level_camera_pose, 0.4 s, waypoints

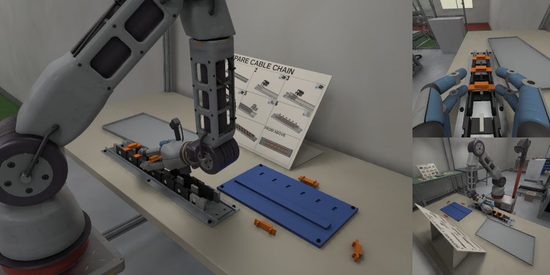R -131 438 830, -65 37 66, 71 1 70, 51, tips 18 -33 146, 18 34 146, -18 34 146, -18 -34 147. Base. Camera 1341, 1 42 91, 100 -3 0
R467610457435537566571501570051t500500500i500500500m500500500r500500500 B500500500

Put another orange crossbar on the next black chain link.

R467611457435538566571499570051t500501500m500493500r500507498
